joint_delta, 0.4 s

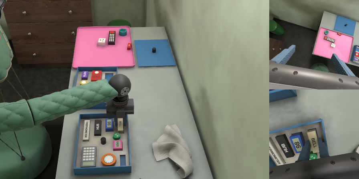R joints 106 73 -108 98 -86 86 -62, 734 -583 44, 0 0 -100, 100 -8 0, 23. L joints 137 69 -91 117 105 -103 50, 584 384 479, 43 0 -90, 0 -100 0, 110. Torso joints 546. Base. Camera 659 -1447 966, 12 75 -65, 99 -14 2

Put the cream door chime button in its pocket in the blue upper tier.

R492499499499497492499477 B500500500
